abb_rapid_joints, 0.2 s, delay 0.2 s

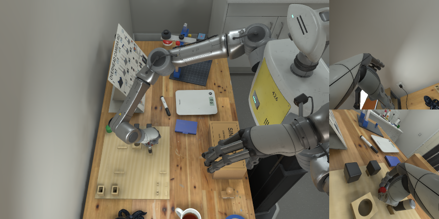R joints 69 27 -97 57 -77 92 18, 538 -142 25, 1 0 -100, -92 -39 -1, 15, tips 16 34 134, 25 65 135, 7 67 135, -11 46 60. L joints 63 108 4 133 -86 86 -122, 384 289 659, 49 3 -87, -87 -1 -49, 104, tips 9 10 133, 25 -112 135, 6 -113 135, -11 -113 131. Torso joints 923. Base. Camera 571 541 1229, -9 -58 -81, -99 16 0
T_ROB_R: MoveAbsJ [68.6,27.0,-96.6,56.8,-77.4,91.9,18.1], vmax, fine, tool0;
T_ROB_R: g_MoveTo 15.1;
T_ROB_R: Set_thumb [15.9,34.3,134.0];
T_ROB_R: Set_index [25.4,64.7,135.4];
T_ROB_R: Set_middle [6.9,66.5,135.1];
T_ROB_R: Set_ring [-11.1,46.3,60.2];
T_ROB_L: MoveAbsJ [63.0,107.5,3.8,132.6,-86.2,86.4,-122.3], vmax, fine, tool0;
T_ROB_L: g_MoveTo 103.7;
T_ROB_L: Set_thumb [8.8,10.0,133.1];
T_ROB_L: Set_index [24.9,-112.4,134.8];
T_ROB_L: Set_middle [6.5,-112.6,135.3];
T_ROB_L: Set_ring [-11.3,-113.2,131.3];
Set_torso [922.6];
Set_base [0.0,0.0,0.0];

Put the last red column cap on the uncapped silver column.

T_ROB_R: MoveAbsJ [72.6,34.0,-94.5,67.5,-74.8,94.9,23.5], vmax, fine, tool0;
T_ROB_R: g_MoveTo 0.2;
T_ROB_R: Set_thumb [17.9,56.7,126.0];
T_ROB_R: Set_index [23.4,52.7,131.5];
T_ROB_R: Set_middle [6.5,55.4,130.0];
T_ROB_R: Set_ring [-11.1,45.5,60.8];
T_ROB_L: MoveAbsJ [63.3,108.1,3.3,132.6,-86.0,85.9,-122.3], vmax, fine, tool0;
